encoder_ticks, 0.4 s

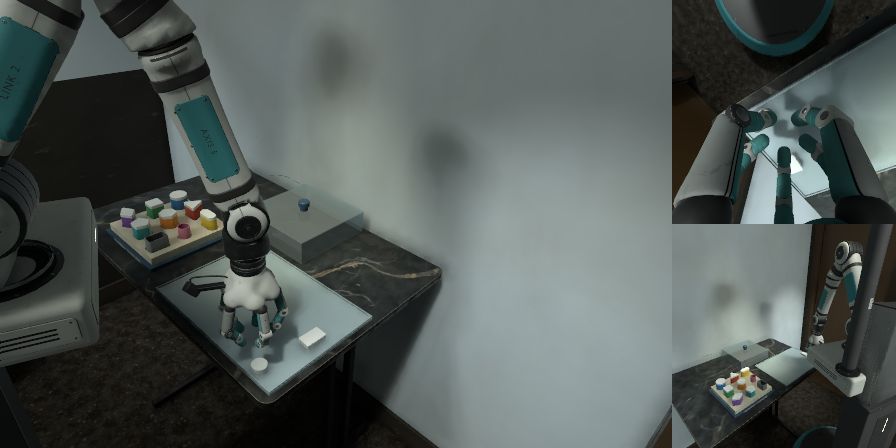R joints 4 24 139 2 17 -34, 398 -22 830, 0 1 -100, 89 46 1, 39, tips 0 -28 147, 26 -8 146, 16 22 147, -16 23 146, -26 -8 146. Torso joints 681. Base. Camera 255 -662 1455, 37 77 -51, 91 -41 4
2097,2319,3625,2073,2245,1665,39,0,-28,147,26,-8,146,16,22,147,-16,23,146,-26,-8,146,681,0,0,2048

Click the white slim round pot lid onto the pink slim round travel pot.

2148,2376,3606,2047,2207,1648,40,0,-28,147,27,-9,147,17,22,147,-17,23,146,-26,-8,147,681,0,0,2048
